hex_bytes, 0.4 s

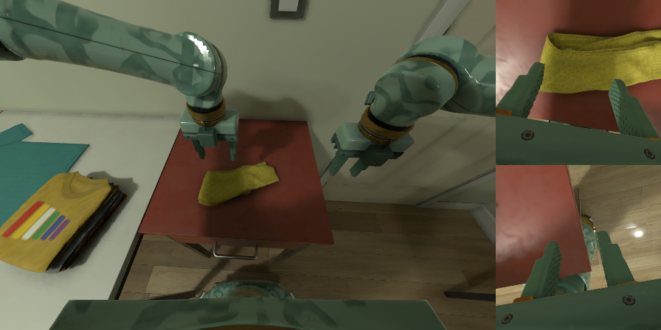R 224 321 211, 0 100 -1, 100 0 -5, 39. L -77 329 265, -1 100 0, 100 1 -5, 69. Base. Head 0 55. Camera 1228, 0 82 57, 100 0 0

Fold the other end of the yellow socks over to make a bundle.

800800800800800800A5A79D8B79268017F86255F4800800800800800
